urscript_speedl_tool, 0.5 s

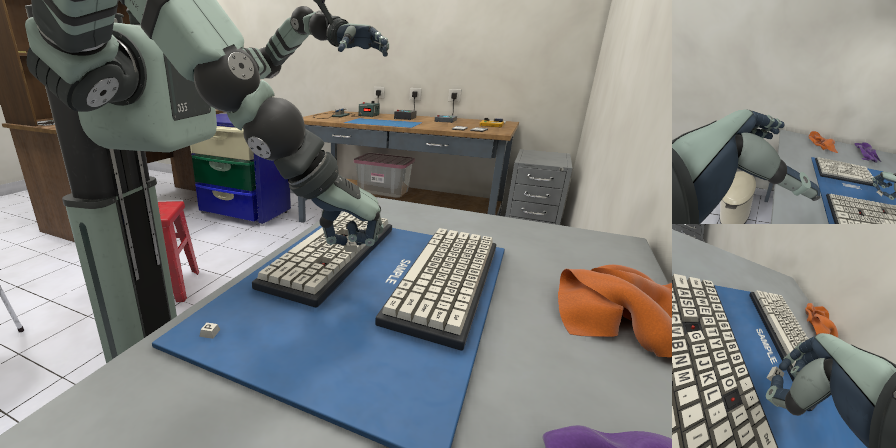R 25 243 520, 0 98 18, 100 0 5, 4, tips 14 25 91, 15 48 92, 6 37 60, -8 34 54. L 61 -32 1012, 1 42 -91, -99 10 3, 81, tips 13 10 103, 18 -89 104, 3 -89 105, -11 -90 102. Base. Camera 311, 0 37 93, 100 0 0

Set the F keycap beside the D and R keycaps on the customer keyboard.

speedl(in_tool([0.041, -0.001, 0.002, -0.14, 0.01, 0.72]), a=5) # right
rq_move(249) # right
set_thumb([0.000, 0.000, 0.000]) # right
set_index([0.000, 0.000, 0.000]) # right
set_middle([0.000, 0.000, 0.000]) # right
set_ring([0.000, 0.000, 0.000]) # right
speedl(in_tool([0.000, 0.000, 0.000, 0.00, 0.00, 0.00]), a=5) # left
rq_move(0) # left
set_thumb([0.000, 0.000, 0.000]) # left
set_index([0.000, 0.000, 0.000]) # left
set_middle([0.000, 0.000, 0.000]) # left
set_ring([0.000, 0.000, 0.000]) # left
set_base([0.000, 0.000, 0.000])
